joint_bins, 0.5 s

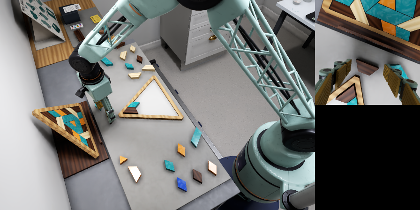R joints -4 38 98 0 44 -54, 823 62 78, 0 0 -100, 85 -52 0, 90. Torso joints 72. Base. Camera 401 526 926, 19 -55 -81, -95 -31 -1

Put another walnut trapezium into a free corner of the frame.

128 129 128 128 127 171 130 128 128 128 128
